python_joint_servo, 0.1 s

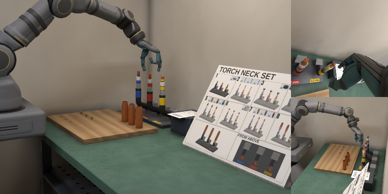R joints 8 41 28 69 124 -60 -106, 636 24 232, 0 0 -100, 77 -64 0, 29, tips 12 11 105, 12 68 106, 6 37 62. Torso joints 570. Base. Camera -169 -1265 396, 51 84 -18, 86 -52 1
arm.servo_j([0.138, 0.709, 0.495, 1.205, 2.167, -1.040, -1.846])
arm.gripper.move(0.029)
arm.move_thumb(0.012, 0.011, 0.105)
arm.move_index(0.012, 0.068, 0.106)
arm.move_middle(0.006, 0.037, 0.062)
torso.move(0.570)
base.move(0.000, 0.000, 0.000)

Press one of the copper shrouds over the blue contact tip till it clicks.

arm.servo_j([0.235, 0.582, 0.551, 1.472, 2.169, -0.841, -1.921])
arm.gripper.move(0.028)
arm.move_thumb(0.013, 0.011, 0.105)
arm.move_index(0.013, 0.067, 0.105)
arm.move_middle(0.005, 0.037, 0.061)
